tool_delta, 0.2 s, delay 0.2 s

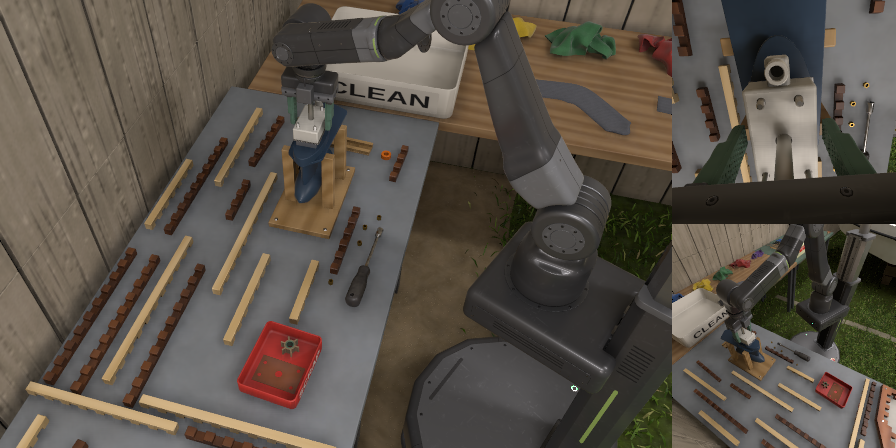R -51 873 1091, 0 100 0, 96 0 -26, 68. Base. Camera 1115, 0 74 67, 100 0 0

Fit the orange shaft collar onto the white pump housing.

R500500492500500500500 B500500500
